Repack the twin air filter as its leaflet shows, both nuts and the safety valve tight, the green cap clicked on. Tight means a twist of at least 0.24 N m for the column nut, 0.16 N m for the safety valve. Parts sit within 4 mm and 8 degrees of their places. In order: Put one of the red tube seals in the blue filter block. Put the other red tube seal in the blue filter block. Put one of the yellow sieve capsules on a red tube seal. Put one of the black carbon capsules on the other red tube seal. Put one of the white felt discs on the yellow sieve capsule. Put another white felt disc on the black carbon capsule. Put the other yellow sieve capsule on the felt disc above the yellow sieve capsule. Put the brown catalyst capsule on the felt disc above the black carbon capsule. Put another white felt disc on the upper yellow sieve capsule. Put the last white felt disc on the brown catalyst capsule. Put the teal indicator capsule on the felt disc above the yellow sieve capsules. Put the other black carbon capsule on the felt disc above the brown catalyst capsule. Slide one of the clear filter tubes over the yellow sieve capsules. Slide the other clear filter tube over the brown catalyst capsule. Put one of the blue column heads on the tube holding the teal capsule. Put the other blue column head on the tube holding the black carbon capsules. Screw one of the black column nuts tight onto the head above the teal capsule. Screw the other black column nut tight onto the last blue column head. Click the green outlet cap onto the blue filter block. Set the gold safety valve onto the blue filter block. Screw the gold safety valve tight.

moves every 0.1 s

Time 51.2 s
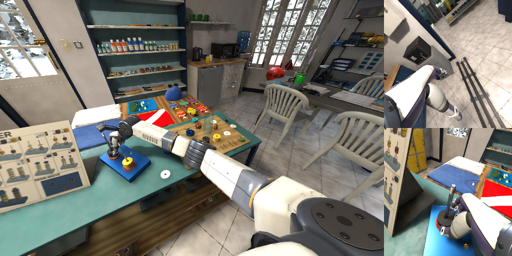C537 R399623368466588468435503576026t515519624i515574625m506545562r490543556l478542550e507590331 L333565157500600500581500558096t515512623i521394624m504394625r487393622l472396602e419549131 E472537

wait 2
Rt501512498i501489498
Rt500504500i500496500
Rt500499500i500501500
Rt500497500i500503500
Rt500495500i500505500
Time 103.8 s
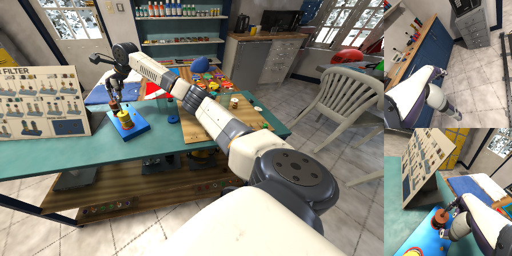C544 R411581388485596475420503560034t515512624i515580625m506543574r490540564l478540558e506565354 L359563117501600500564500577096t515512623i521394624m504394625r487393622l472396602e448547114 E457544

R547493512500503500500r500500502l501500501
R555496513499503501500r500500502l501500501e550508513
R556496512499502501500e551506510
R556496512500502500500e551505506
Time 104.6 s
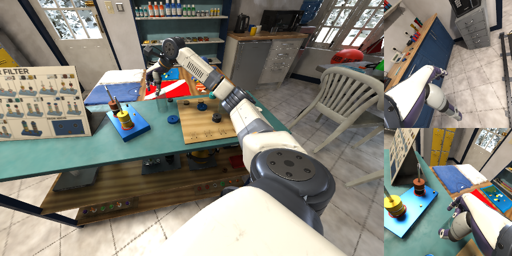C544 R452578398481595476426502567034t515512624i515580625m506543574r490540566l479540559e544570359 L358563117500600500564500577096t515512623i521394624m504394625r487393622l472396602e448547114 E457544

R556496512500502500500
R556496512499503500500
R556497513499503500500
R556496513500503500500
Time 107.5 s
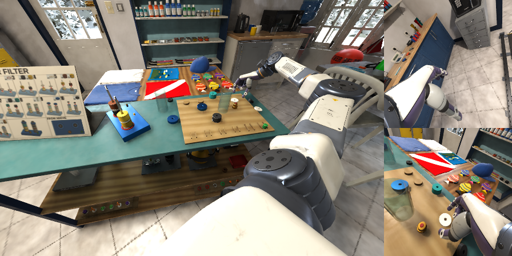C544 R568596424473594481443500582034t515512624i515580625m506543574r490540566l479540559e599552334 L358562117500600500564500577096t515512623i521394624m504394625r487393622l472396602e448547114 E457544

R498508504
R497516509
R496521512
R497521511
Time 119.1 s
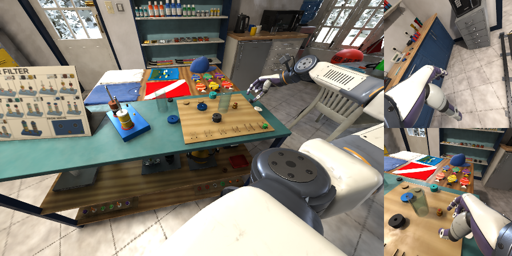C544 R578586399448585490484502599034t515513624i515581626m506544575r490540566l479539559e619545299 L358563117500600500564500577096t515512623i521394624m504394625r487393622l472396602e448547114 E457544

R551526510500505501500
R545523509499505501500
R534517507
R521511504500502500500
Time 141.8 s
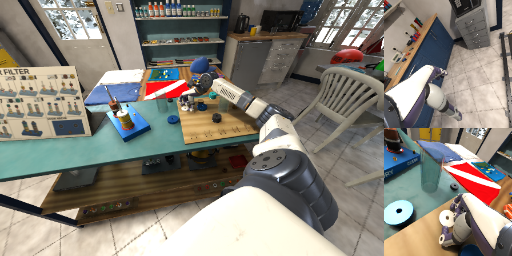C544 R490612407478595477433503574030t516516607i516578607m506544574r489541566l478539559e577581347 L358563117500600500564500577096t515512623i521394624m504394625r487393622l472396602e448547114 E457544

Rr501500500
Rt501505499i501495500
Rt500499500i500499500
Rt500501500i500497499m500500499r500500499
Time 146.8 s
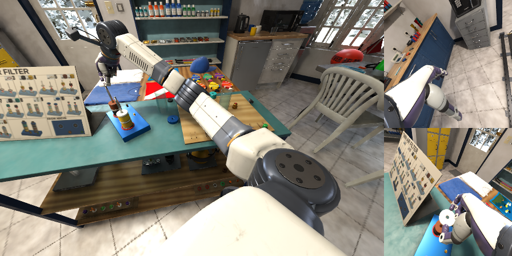C544 R405565386476594476434502576025t516519607i517574607m506545564r490542557l478541552e500560351 L358563117500600500564500577096t515512623i521394624m504394625r487393622l472396602e448547114 E457544

hold
R499505500
R499510500
R499515500
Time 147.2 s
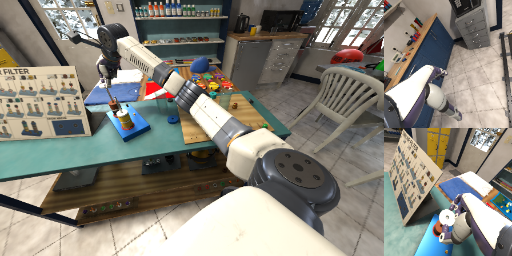C544 R405567386475594476434502576025t516519607i517574607m506545564r490542557l478541552e500561352 L358563117500600500564500577096t515512623i521394624m504394625r487393622l472396602e448547114 E457544

R500518500
R500527500
R500534500
R500535501
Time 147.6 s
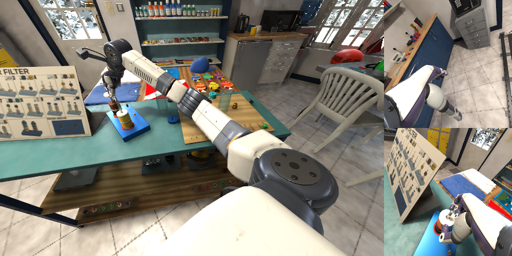C544 R405579386476594476434502576025t516519607i517574607m506545564r490542557l478541552e502568352 L358563117500600500564500577096t515512623i521394624m504394625r487393622l472396602e448547114 E457544

R500530501
R500522500
R500515499
hold
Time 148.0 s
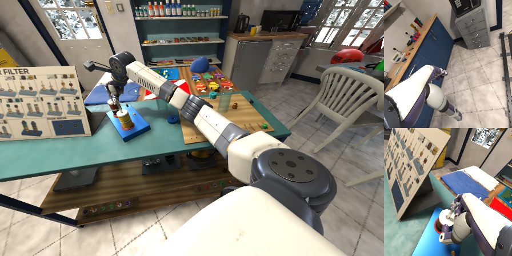C544 R405587386475594476435502576025t517519607i517574607m506545564r490542557l478541552e504574352 L358563117500600500564500577096t515512623i521394624m504394625r487393622l472396602e448547114 E457544

hold
R500501500
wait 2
Rt499504499i500498502
Rt501499507i499504511m500500502r500500501
Rt499490515i497518517m500499505r500500502l501500501
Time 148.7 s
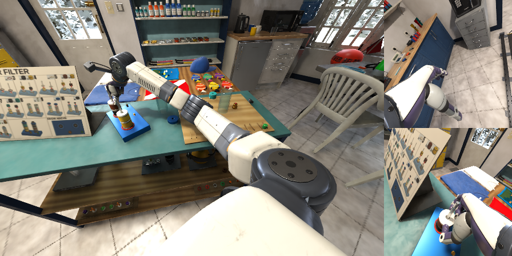C544 R405587386475594477435502576025t516519607i516574609m506545564r490542557l478541552e504574352 L358563117500600500564500577096t515512623i521394624m504394625r487393622l472396602e448547114 E457544

R500502500499500500500t496477516i498528513m500499507l500500503
Rt496473508i500521504m500499507r500499506l500499504
Rt501480501i502508500m500500505r500500504l501498506
Rt502491499i501503499r500501503l501498504
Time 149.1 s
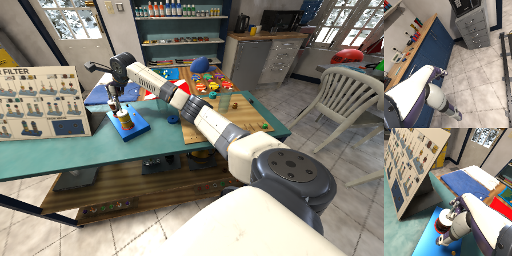C544 R405588386475594476435502576065t514491624i515601625m506543573r490541563l478540557e504574352 L358563117500600500564500577096t515512623i521394624m504394625r487393622l472396602e448547114 E457544

Rt501496499r500500502l501499503
hold
Ri500504499l500500501
Rr500499501
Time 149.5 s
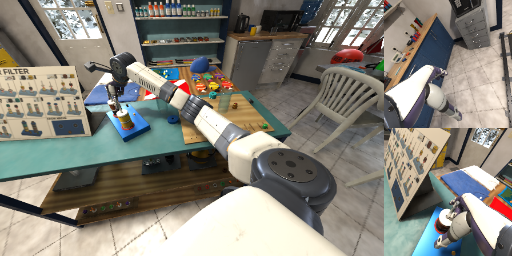C544 R405588386475594476435502576071t515488623i515603624m506544574r490541565l479539560e504574351 L358563117500600500564500577096t515512623i521394624m504394625r487393622l472396602e448547114 E457544

hold
Rr500499501
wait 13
Rt500506502i500494502
Rt500518502i500483502
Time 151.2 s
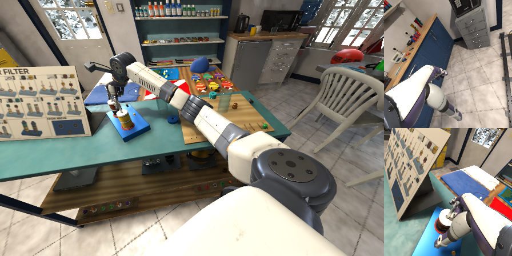C544 R405587386475594476435502576067t515491624i515602625m506544574r490540566l479539560e504574352 L358563117500600500564500577096t515512623i521394624m504394625r487393622l472396602e448547114 E457544

Rt500516501i500485501
Ri500490500
Rt500508499i500493499
Rt500504500i500495500l500500499
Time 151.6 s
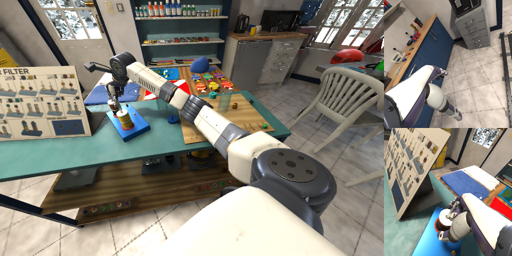C544 R405587386475594476435502576042t515508624i515585625m506544574r490540566l479539560e504574352 L358563117500600500564500577096t515512623i521394624m504394625r487393622l472396602e448547114 E457544

Rt500504500i500499500l501500500
Rt500503500i500497500
Rt500507500i500493500m500500498r500500498l500501498
Rt500501500i500499500m501500500r501500500l500501500
Rm500500501r500500501l500500501
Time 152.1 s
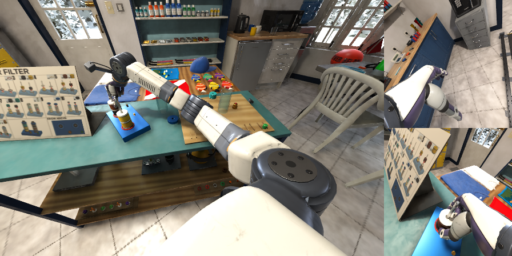C544 R405587386475594476435502576033t515513624i515580625m506544573r490540565l479540558e504574352 L358563117500600500564500577096t515512623i521394624m504394625r487393622l472396602e448547114 E457544

R503493501r500500501
R507486503
R521483508e516493508
R535487513500501500500e530498511
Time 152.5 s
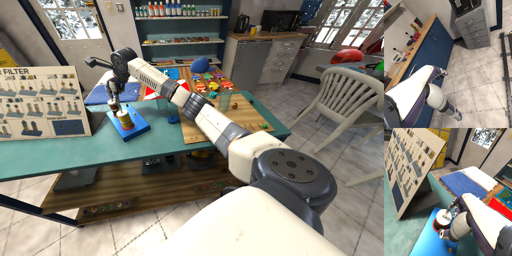C544 R409583388475594476434502575037t515511624i515583625m506544575r490540566l479539560e507572353 L359563117501600500564500577096t515512623i521394624m504394625r487393622l472396602e448547114 E457544

R547491518
R551492519500501500500
R552492519500501500500
R551492518500501500500
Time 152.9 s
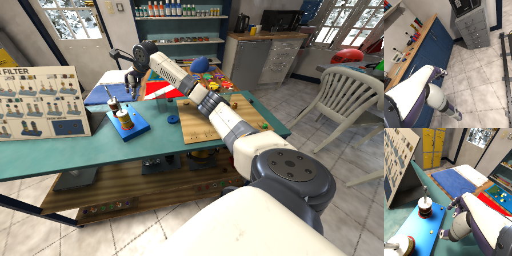C544 R428579395474594477436501577037t515511624i515583625m506544575r490540566l479539560e523573357 L358563117500600500564500577096t515512623i521394624m504394625r487393622l472396602e448547114 E457544

R552492519
R551493519499501500500
R552494520
R552496519500501500500e539498499
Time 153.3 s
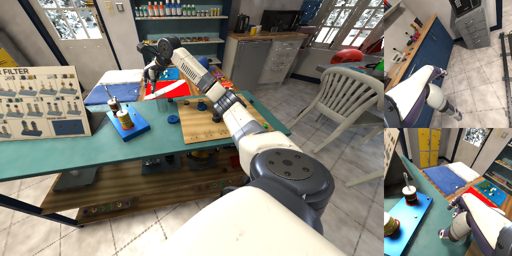C544 R447577402474594477437502578037t515511624i515583625m506544575r490540566l479539560e538574359 L358563117500600500564500577096t515512623i521394624m504394625r487393622l472396602e448547114 E457544

R552498519500501500500e539496498
R551500519500501501500
R552503519
R551505519500501500500
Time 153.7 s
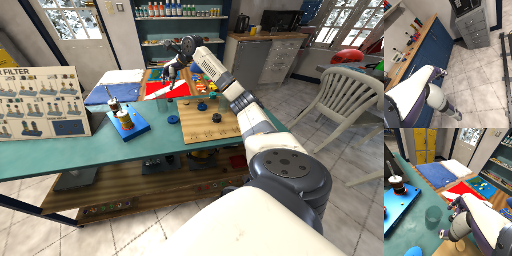C544 R471576411472593477438501579037t515511624i515583625m506544575r490540566l479539560e554573357 L358563117500600500564500577096t515512623i521394624m504394625r487393622l472396602e448547114 E457544

R552508519500502500500
R551510518
R551512518500501500500
R550514519500501500500
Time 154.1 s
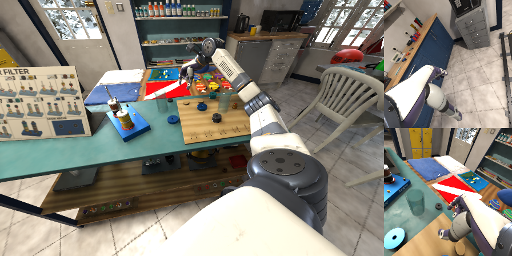C544 R489580418472593478440500580037t515511624i515583625m506544575r490540566l479539560e567573354 L358563117500600500564500577096t515512623i521394624m504394625r487393622l472396602e448547114 E457544

R550515519
R550515519500501500500
R550515518500501500500
R549516518500502500500
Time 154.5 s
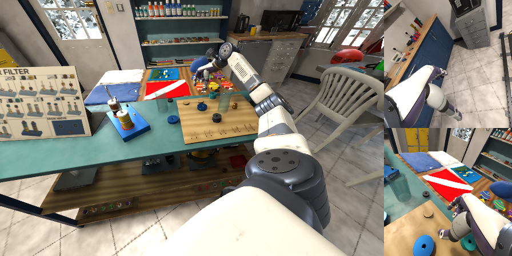C544 R510586425471593478441500580037t515511624i515583625m506544575r490540566l479539560e575572350 L358563117500600500564500577096t515512623i521394624m504394625r487393622l472396602e448547114 E457544

R550516518
R548516517500501500500
R540513514
R528509511500501500500
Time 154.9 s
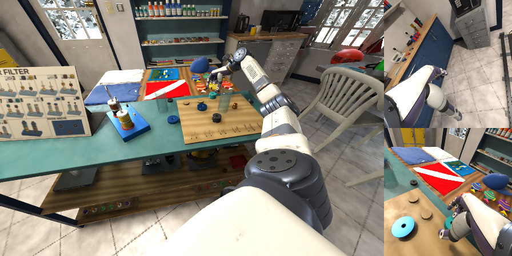C544 R531593433470593479442500581037t515511624i515583625m506544575r490540566l479539560e578571349 L358563117500600500564500577096t515512623i521394624m504394625r487393622l472396602e448547114 E457544

R515504506
hold
R501500500
hold
hold
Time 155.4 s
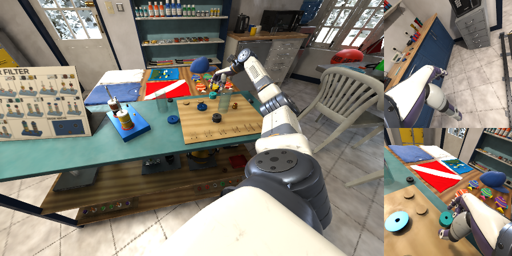C544 R535594435470593479443500582037t515511624i515583625m506544575r490540566l479539560e578571349 L358563117500600500564500577096t515512623i521394624m504394625r487393622l472396602e448547114 E457544

R497510507
R495519513
R494522513
R496519509
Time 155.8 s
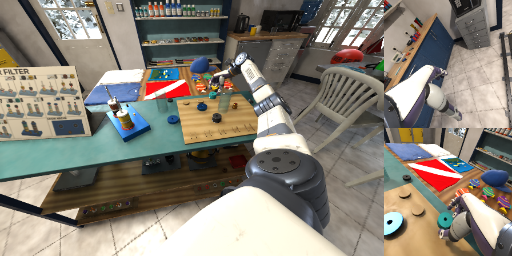C544 R534600438470593479442500582037t515511624i515583625m506544575r490540566l479539560e573572351 L359563117501600500564500577096t515512623i521394624m504394625r487393622l472396602e448547114 E457544

R499516504
R500513501
R500508500
R500504500
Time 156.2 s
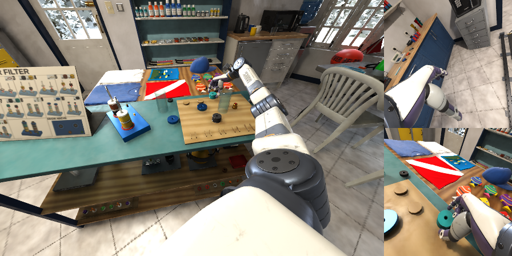C544 R534605439470593479443500582037t515511624i515583625m506544575r490540566l479539560e571574351 L358563117500600500564500577096t515512623i521394624m504394625r487393622l472396602e448547114 E457544

hold
hold
hold
Rt500512500i500488500
hold
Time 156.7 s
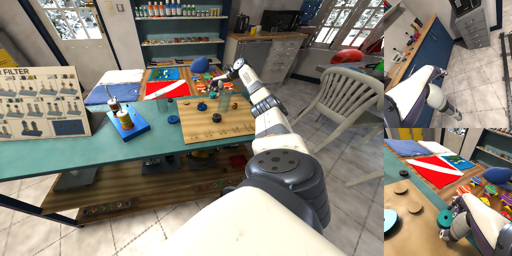C544 R534605439470593479443500582037t515511624i515583625m506544575r490540566l479539560e572574351 L358563117500600500564500577096t515512623i521394624m504394625r487393622l472396602e448547114 E457544

Rt500511500i500489500
Rt501502499i501497499m500500499l500500499
Rt501507498i501491498m500500497r500500497l500500497
Rt501513497i501487497l501500497
Rm500500497r500500497
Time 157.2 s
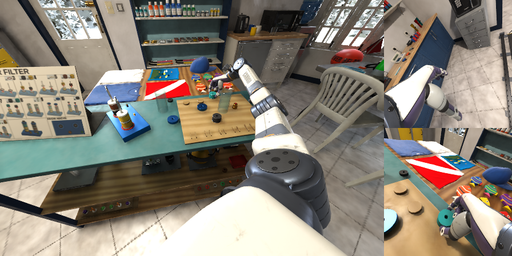C544 R534605439470593479443500582025t515518624i515574625m506544572r490540564l479539558e572574351 L358563117500600500564500577096t515512623i521394624m504394625r487393622l472396602e448547114 E457544

Rt501515498i502486498m500500497r500500497l501501497
Rm500500497r500500497
Rm500500497r500500497l500500498
R498494499i501485497m500500497r500500497l500500498
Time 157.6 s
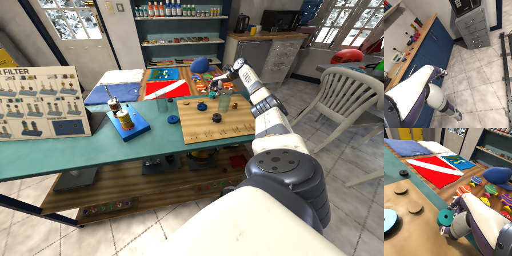C544 R534605439470593479443500582024t515519624i516574626m506544568r490540560l479540554e572574351 L358563117500600500564500577096t515512623i521394624m504394625r487393622l472396602e448547114 E457544

R494483497
R486474491m500500497r500501498l500501498e509493497
R473471481e515494495
R463473474
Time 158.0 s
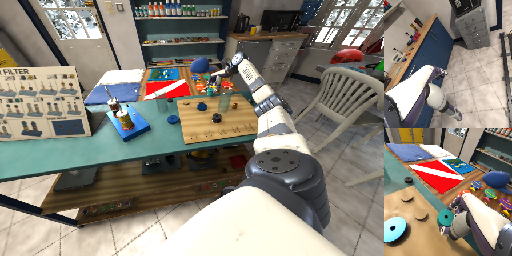C544 R528597436471593479443500582024t515519624i515574625m506544565r490541558l479541552e575572350 L358563117500600500564500577096t515512623i521394624m504394625r487393622l472396602e448547114 E457544

R457477470m500501498r499501499l500501499
R456480470499500500500
R454481469
R454481469r500501499
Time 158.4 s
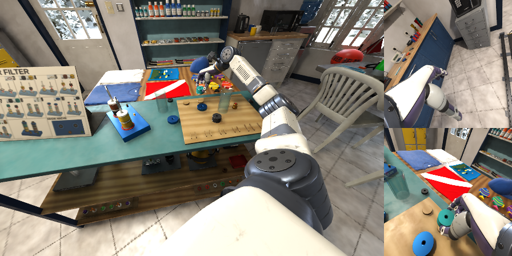C544 R510588423471593479443501582025t515519624i515574625m506545563r490541557l478542551e578572349 L358563117500600500564500577096t515512623i521394624m504394625r487393622l472396602e448547114 E457544

R454481469
R455481469
R455481469499500500500
R454481469
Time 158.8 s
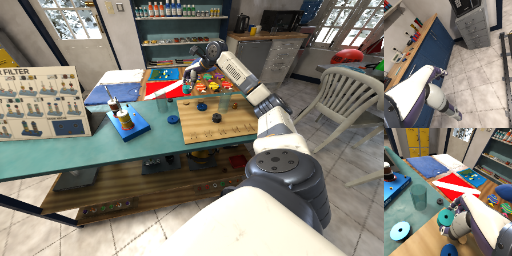C544 R494581412471593479443501582025t515519624i515574625m506545563r490542556l478542551e573573351 L358563117500600500564500577096t515512623i521394624m504394625r487393622l472396602e448547114 E457544

R454480469499499500500e474499511
R455480469
R455480470
R455481469
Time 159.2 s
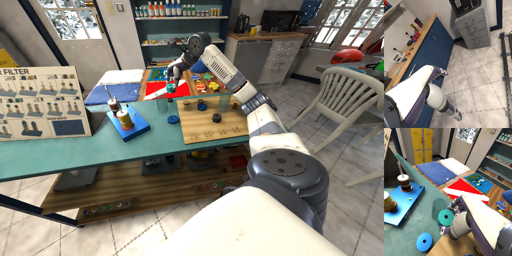C544 R473572398471593478442502582025t515519624i515574625m506545563r490542556l478542551e561573356 L358563117500600500564500577096t515512623i521394624m504394625r487393622l472396602e448547114 E457544

R454481469
R454481469
R455481469499500499500
R454482469
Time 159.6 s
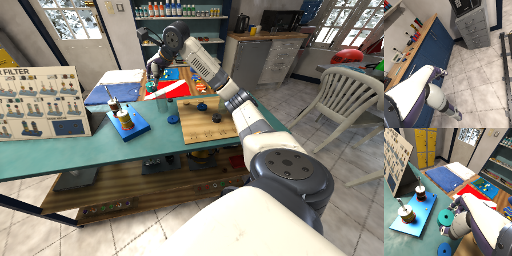C544 R454564385472593477442503582025t515519624i515574625m506545563r490542556l478542551e544571359 L358563117500600500564500577096t515512623i521394624m504394625r487393622l472396602e448547114 E457544

R454484469
R453487468
R454490468e460488498
R458494471e464491496
